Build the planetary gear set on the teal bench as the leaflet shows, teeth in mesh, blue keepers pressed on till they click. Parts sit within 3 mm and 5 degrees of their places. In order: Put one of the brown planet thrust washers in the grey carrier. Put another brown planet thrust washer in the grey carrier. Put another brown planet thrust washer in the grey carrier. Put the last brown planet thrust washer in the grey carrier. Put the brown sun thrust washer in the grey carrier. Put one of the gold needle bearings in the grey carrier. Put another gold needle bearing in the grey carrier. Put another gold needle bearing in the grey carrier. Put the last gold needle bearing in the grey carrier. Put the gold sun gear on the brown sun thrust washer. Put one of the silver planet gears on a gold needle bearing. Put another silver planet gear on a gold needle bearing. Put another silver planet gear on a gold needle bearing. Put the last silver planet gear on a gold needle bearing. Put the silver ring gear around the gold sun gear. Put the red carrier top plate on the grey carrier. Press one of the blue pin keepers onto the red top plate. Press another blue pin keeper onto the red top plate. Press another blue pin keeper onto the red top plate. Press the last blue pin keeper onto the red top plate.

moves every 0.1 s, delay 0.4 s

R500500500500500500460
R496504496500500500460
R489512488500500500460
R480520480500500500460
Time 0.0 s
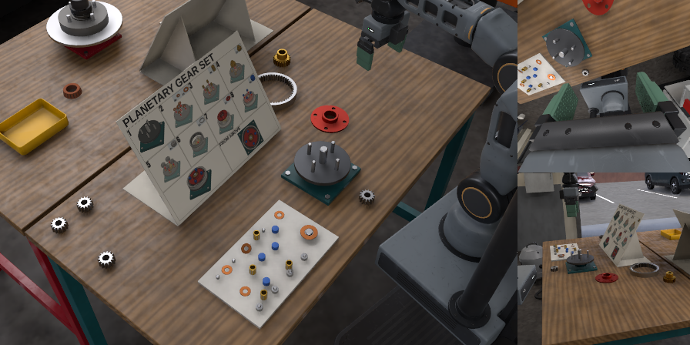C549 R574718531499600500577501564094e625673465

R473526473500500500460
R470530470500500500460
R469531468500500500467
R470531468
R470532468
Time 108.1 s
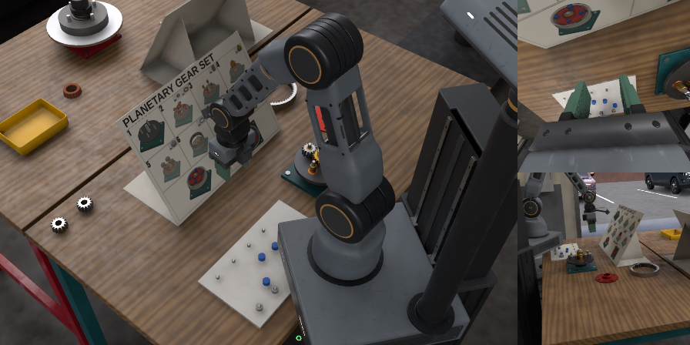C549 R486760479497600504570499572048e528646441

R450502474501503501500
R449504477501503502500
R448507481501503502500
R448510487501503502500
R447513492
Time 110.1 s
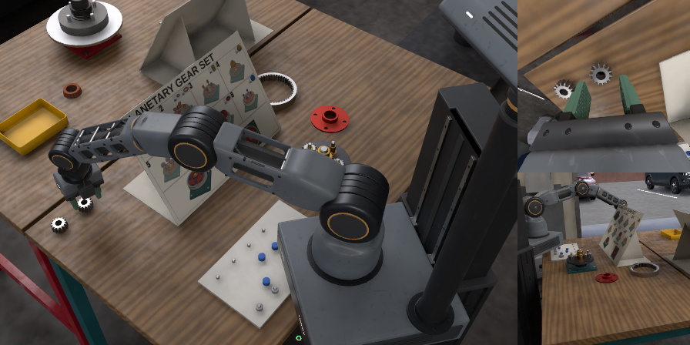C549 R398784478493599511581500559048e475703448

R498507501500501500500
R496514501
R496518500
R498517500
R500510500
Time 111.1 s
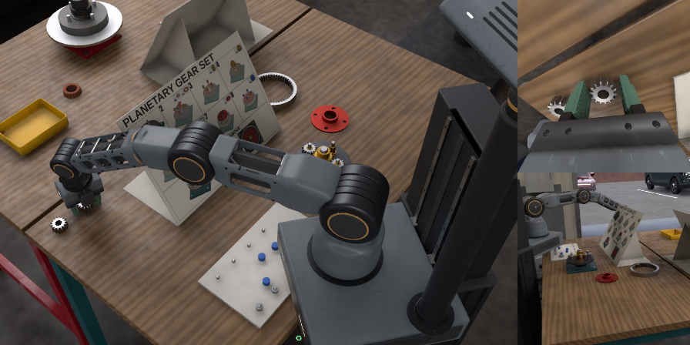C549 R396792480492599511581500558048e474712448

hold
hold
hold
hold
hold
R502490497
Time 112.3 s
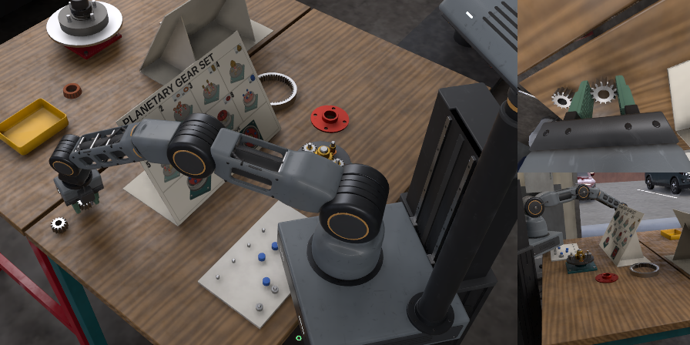C549 R398787477492599511582500557038e475706448

R539479471500513499500
R544481477499514500500
R548482484499514500500
R550484492500514499500
R551486499500514499500
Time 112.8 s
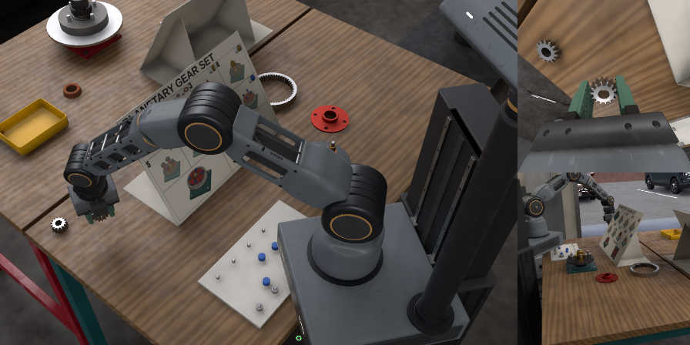C549 R414775459494599513591500541038e483679438

R552488506500514499500
R553490512500514499500
R552492516500514499500
R550493519500513500500
R549494522500513500500
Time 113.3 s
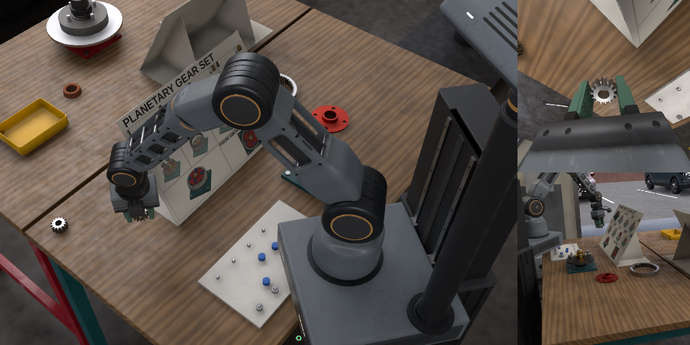C549 R440766454497599514599501517038e498660434

R549495524500513499500
R549495525500512499500
R548496525500512499500
R548497526500512499500
R548497526500512499500
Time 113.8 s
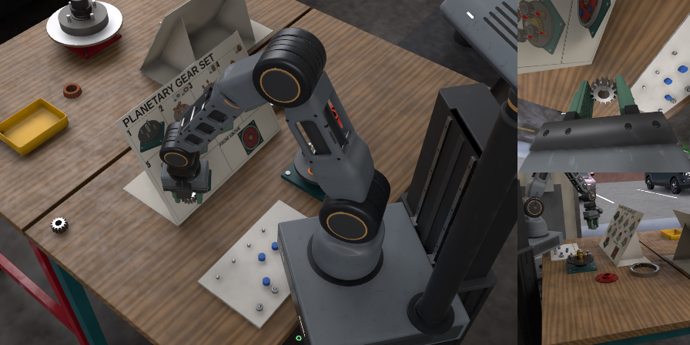C549 R467763464500599514600501492038e515649436

R549497526500512500500
R549498526500512500500
R549500525500512499500
R549501525501512499500
R550501524501512499500
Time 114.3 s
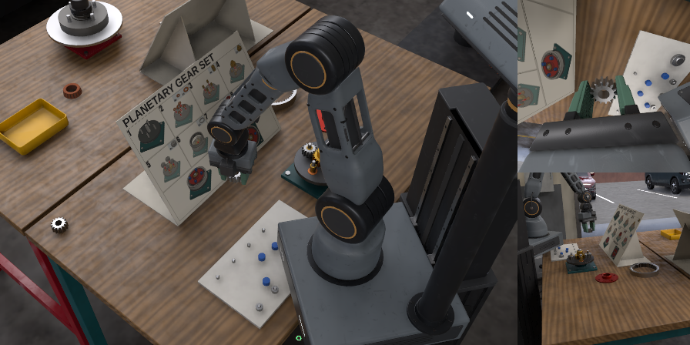C549 R493761478504599512596500471038e529645439

R550502522500512499500
R550505521500512499500
R548507519500511499500
R536509514500508499500
R522509509500505499500
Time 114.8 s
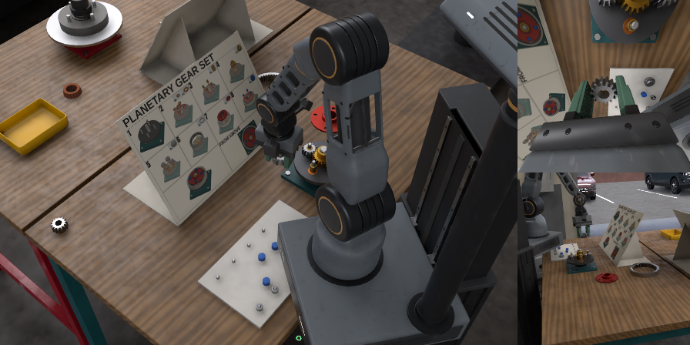C549 R519761491506599512587501451038e538644441

R510506505
hold
hold
hold
hold
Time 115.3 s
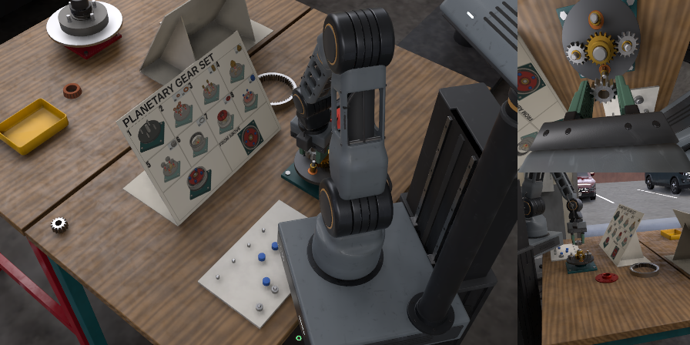C549 R537766498508599510579500438038e543645448

R500508500
R500516500
R500519500
R500517500
R500514500
R500511500
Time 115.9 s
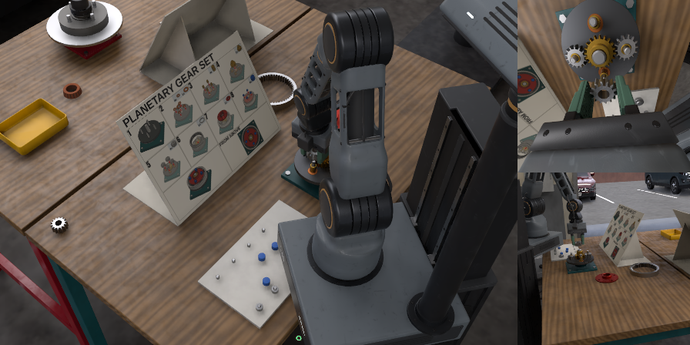C549 R538767498509599510579500438038e542646450

R500513500
R500515499500501501510
R499510499500501501506
R500503500
hold
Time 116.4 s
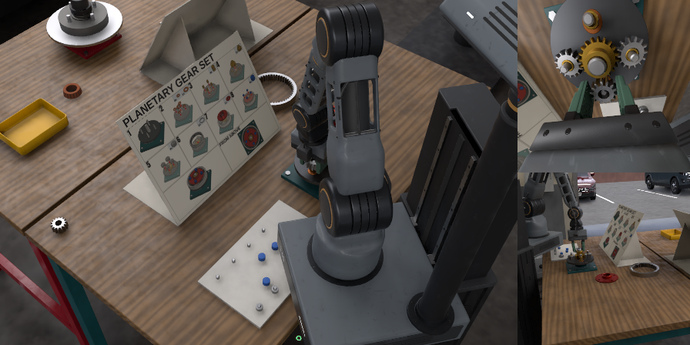C549 R538776499509599510579499438038e541650459

R500500500
hold
hold
hold
hold
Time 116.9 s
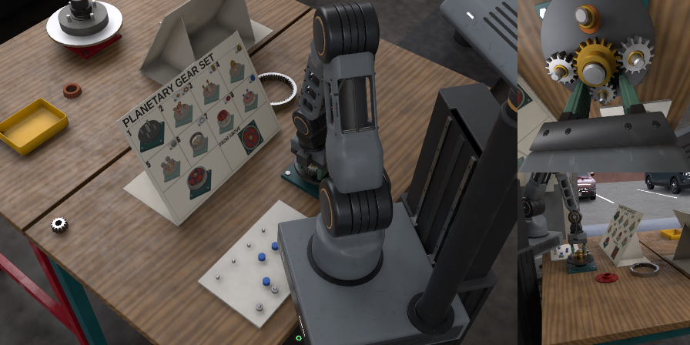C549 R538780498508599510578500438044e540652463

hold
R500488500
R499474500500500499504
R493466496500500500500
R484467492
R471477485498500502500
R459488479497500502500
R453494474496501502500
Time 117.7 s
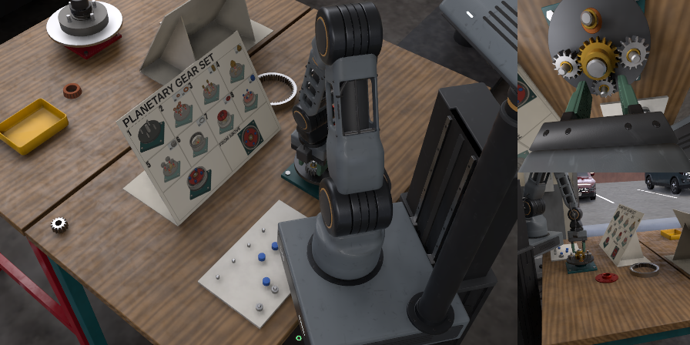C549 R538777499508599510578500438044e541649458

R452496473496502503500
R452496471497502503500
R453496471497502503500
R453496471497502503500
R452496471497502504500
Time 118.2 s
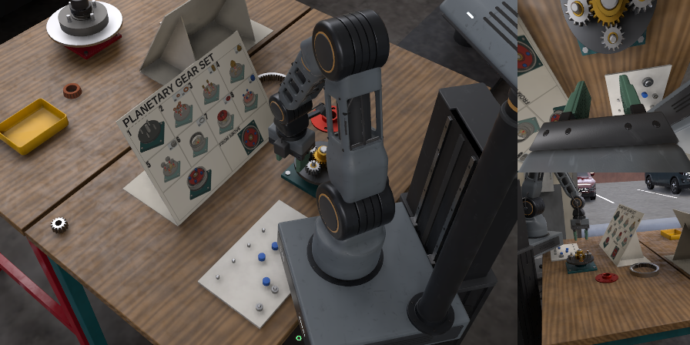C549 R521764489506600507578499437048e539644444

R452497471497503504500
R452497471496503503500
R451497472496504503500
R450498474497504503500
R450499475497504504500
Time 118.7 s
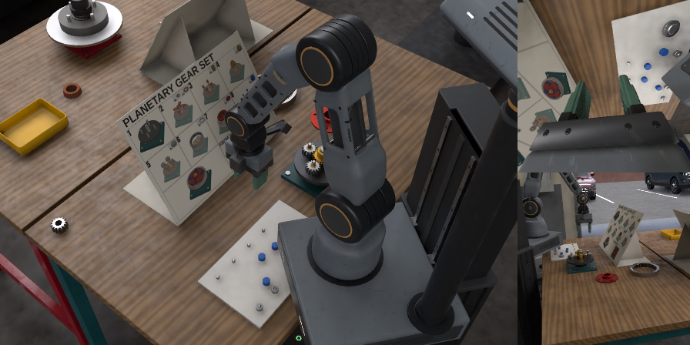C549 R499762475502600502576500435048e532644438

R449499477497505504500
R447500480497506504500
R446501484497506503500
R446503488497507503500
R445505491497507504500
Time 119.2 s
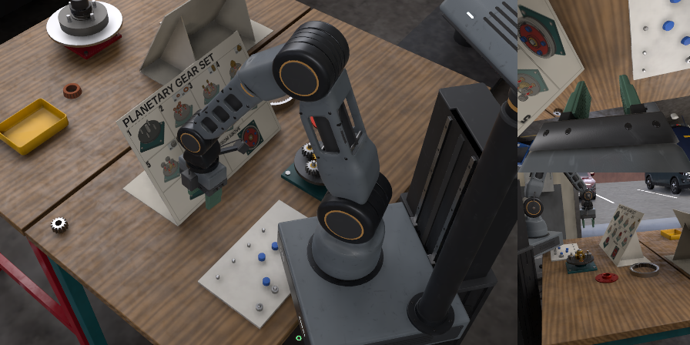C549 R471760458496600496571500430048e522647436

R445507495498508504500
R445510500498508503500
R446513505498508503500
R447515509498508504500
R448518513499509504500
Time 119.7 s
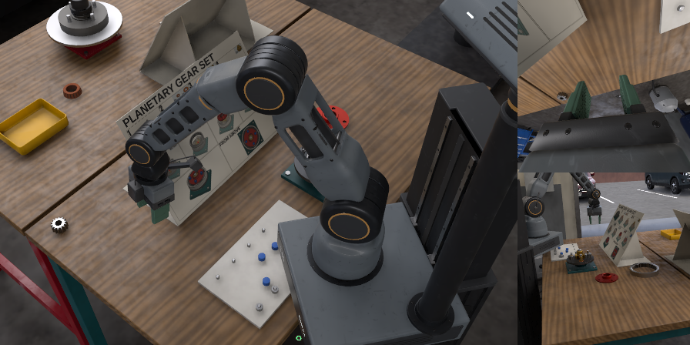C549 R443760450490599491563500422048e507654436

R450521515499509503500
R452524518499508503500
R454525520500508503500
R456527521500508503500
R459528520500508503500
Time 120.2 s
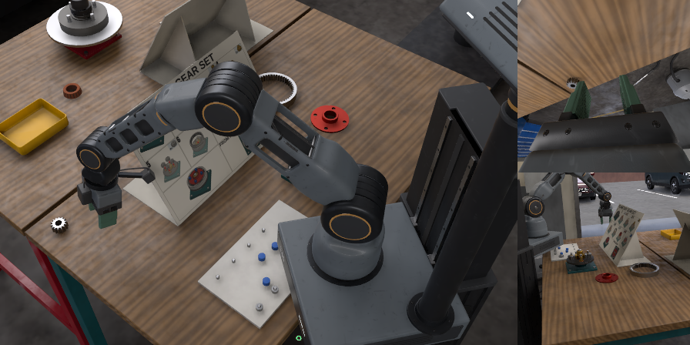C549 R414766452484598490551499414048e489670439

R470525516500506502500
R482520511500504502500
R492512506
hold
R499501501
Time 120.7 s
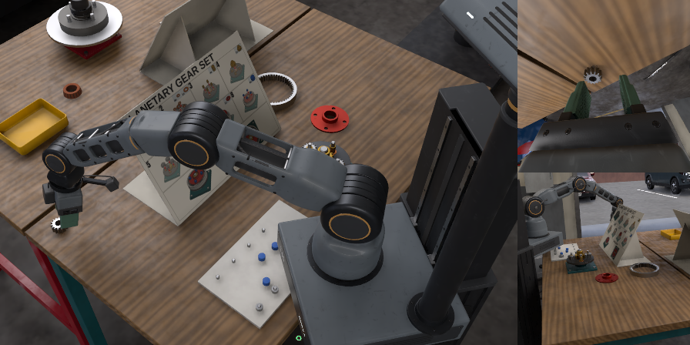C549 R390779461479597491538500408048e475698444

hold
hold
R497507500500501500500
R495514500
R496519500
R499518500
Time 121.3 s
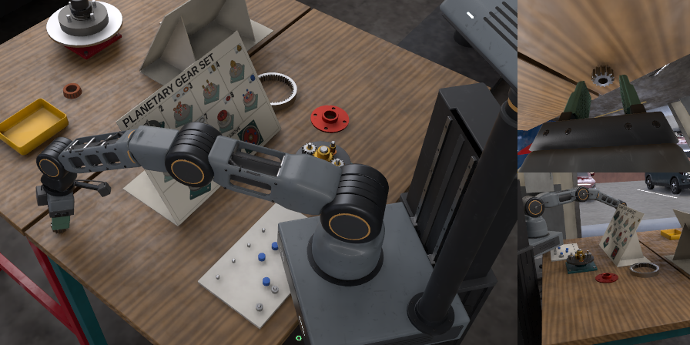C549 R385784464477597491535500406048e473710445

R500511500
hold
hold
R500500500500500500481
hold
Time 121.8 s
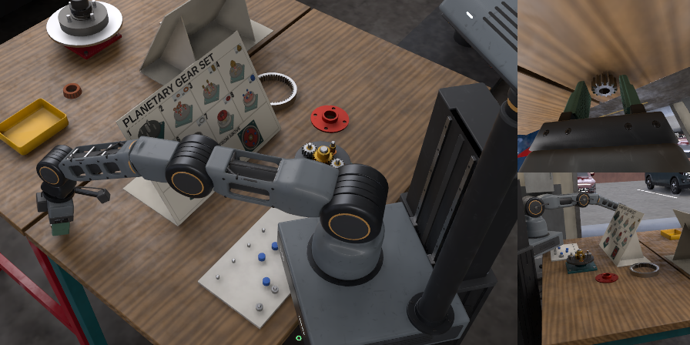C549 R383791464477597492534500406048e473719445

hold
hold
hold
hold
hold
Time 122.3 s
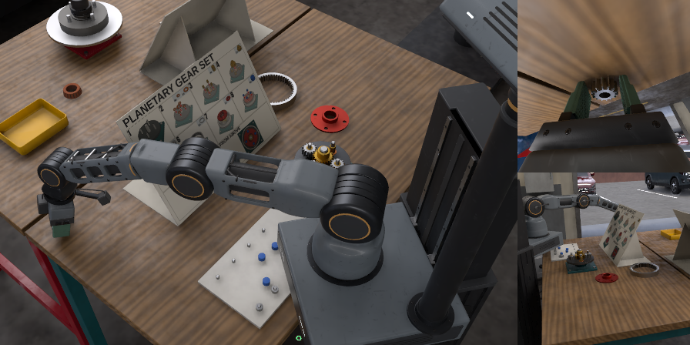C549 R383792464477597492534500406048e473720445

hold
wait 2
R503489498
R507478496
R515472491500498500500
R525476485500496499500
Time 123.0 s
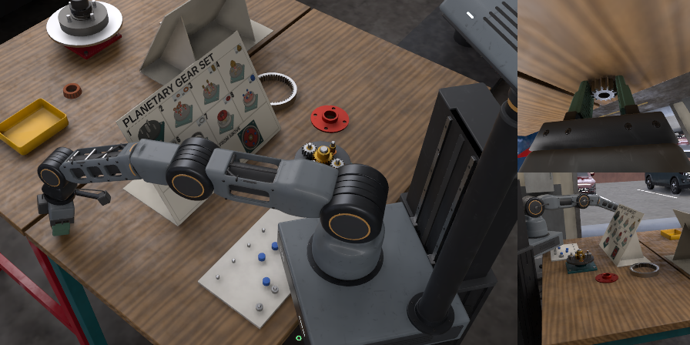C549 R383792464477597492534500406038e473720445

R533476481500495500500
R540475478500494500500
R544475478500493499500
R546476480499493499500
R548478484499493499500
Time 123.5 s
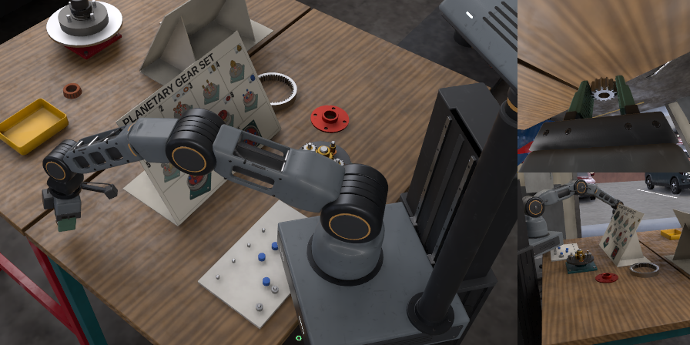C549 R392781459477597491538500407038e475699443

R550480487500493499500
R552481490500493499500
R553483495499493499500
R554485500499493499500
R553487505500493499500
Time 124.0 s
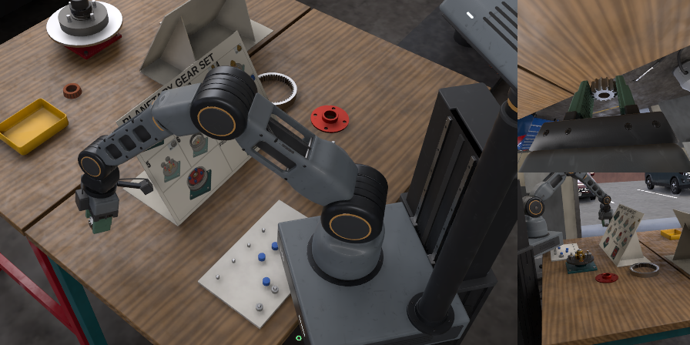C549 R416769449478597488549500413038e489671439

R554489509500493499500
R554491514500493499500
R552492518500493500500
R551493521499494500500
R551494524499495499500
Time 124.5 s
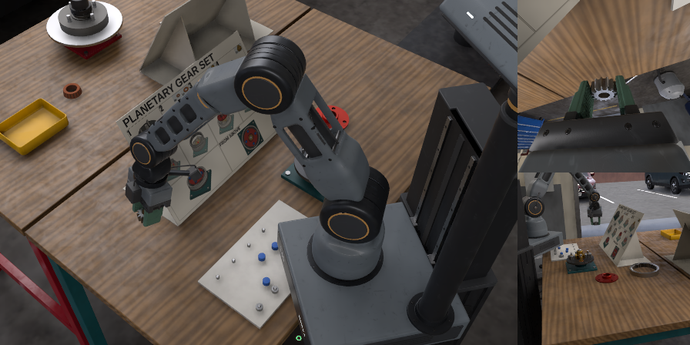C549 R445761449480597486559500420038e508654437

R550494526500495499500
R548495528500495499500
R548496529500496499500
R548497531500496499500
R547497532500496499500
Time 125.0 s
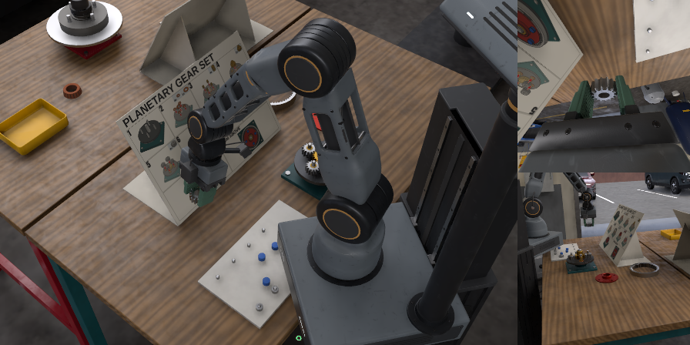C549 R473757460481597483568500427038e526646438

R547498532500496499500
R546499533500497499500
R546500534500497499500
R547501534
R546502534500498500500
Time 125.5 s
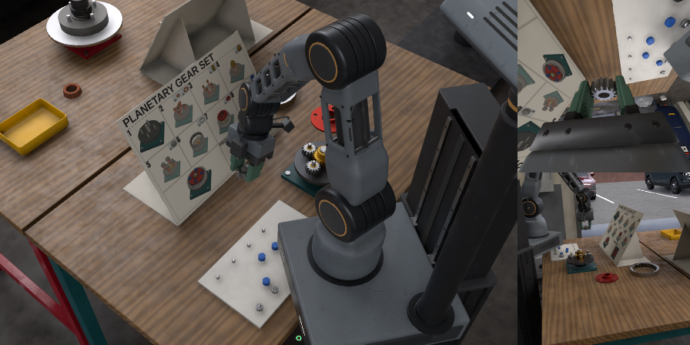C549 R498756476483597482573500432038e537644439

R546504534500498500500
R546507534501498499500
R546510534501498499500
R545512533
R545514532500499499500
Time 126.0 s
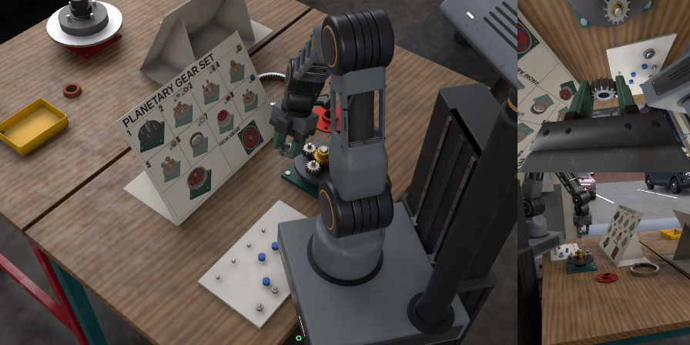C549 R522756493483597481576500435038e542645447

R539516528500499499500
R527516520
R515513512
R507506506
R503501502500500500500
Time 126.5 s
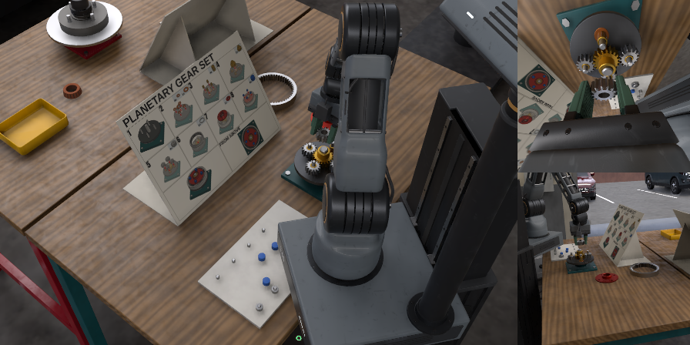C549 R545762510485597481578500437038e549651462

hold
hold
hold
R499507501
R498515501
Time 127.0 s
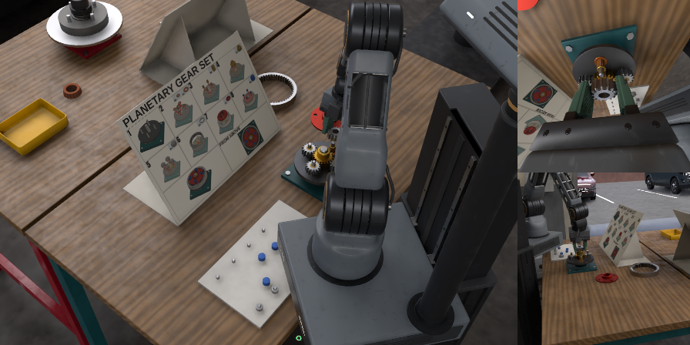C549 R551766515485597481578500438038e553655468

R498518501
R500516500
R500512500
R500510500
R500513500
R500516499500500500510
